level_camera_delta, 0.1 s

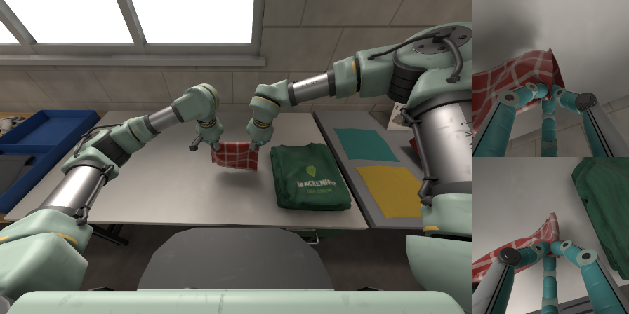R 81 443 456, 0 95 31, 50 27 -82, 2, tips 0 -9 147, 7 5 148, -10 5 146. L -91 442 457, 0 95 31, -100 0 0, 2, tips 0 5 147, 9 -6 146, -8 -7 147. Base. Head 0 49. Camera 1461, 0 75 66, 100 0 0

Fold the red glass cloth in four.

R497499500500500499519t500522486i473483476m527486480 L497500500500500500521t500476485i474516480m526518479 B500500500
